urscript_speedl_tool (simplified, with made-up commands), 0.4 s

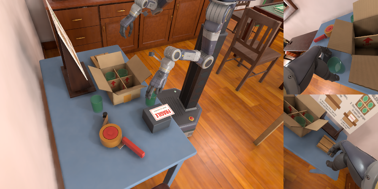R -62 632 1175, 0 100 0, -85 0 -53, 18, tips 15 31 124, 24 64 126, 6 63 125, -10 40 66, -21 39 60. L 106 721 721, -10 99 6, 47 0 88, 84, tips 15 2 125, 24 -96 125, 6 -96 125, -10 -40 66, -21 -39 59. Base. Camera 825, 5 72 69, 100 -7 0

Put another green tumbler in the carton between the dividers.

right: speedl(in_tool([0.000, 0.000, 0.000, 0.00, 0.00, 0.00]), a=5)
right: rq_move(208)
right: set_thumb([0.000, 0.000, 0.000])
right: set_index([0.000, 0.000, 0.000])
right: set_middle([0.000, 0.000, 0.000])
right: set_ring([0.000, 0.000, 0.000])
right: set_little([0.000, 0.000, 0.000])
left: speedl(in_tool([-0.005, 0.000, 0.050, -0.01, 0.01, 0.01]), a=5)
left: rq_move(32)
left: set_thumb([0.000, 0.000, 0.000])
left: set_index([0.000, 0.000, 0.000])
left: set_middle([0.000, 0.000, 0.000])
left: set_ring([0.000, 0.000, 0.000])
left: set_little([0.000, 0.000, 0.000])
set_base([0.000, 0.000, 0.000])
